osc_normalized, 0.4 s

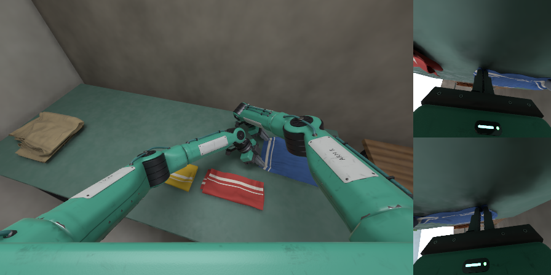R 704 -323 817, -23 -70 -68, 95 -31 -1, 9. L 540 -263 817, -27 -68 -68, 93 -37 1, 2. Base. Head 0 50. Camera 130 -1 1505, 64 0 -77, 0 -100 0

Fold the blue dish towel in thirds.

[-0.006, 0.000, 0.026, 0.000, -0.013, -0.012, 0.91, 0.004, -0.005, 0.024, 0.000, 0.000, 0.000, 1.00, 0.000, 0.000, 0.000, 0.000, 0.000]
